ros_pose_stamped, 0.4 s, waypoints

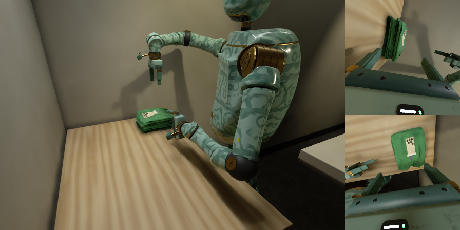R 460 -201 312, 1 1 -100, 50 -87 0, 110. L 365 -34 127, 58 -79 -19, 11 -15 98, 110. Base. Camera 282 847 560, 7 -91 -40, -100 -8 0
right_pose: {position: {x: 0.4597, y: -0.2011, z: 0.3122}, orientation: {x: -0.966, y: -0.259, z: -0.006, w: 0.002}}
right_gripper: {position: 0.1097}
left_pose: {position: {x: 0.3645, y: -0.0343, z: 0.1269}, orientation: {x: 0.734, y: 0.240, z: 0.197, w: 0.605}}
left_gripper: {position: 0.1100}
base: {forward: 0.0000, left: 0.0000, turn_left: 0.000}

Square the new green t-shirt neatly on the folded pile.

finished: true
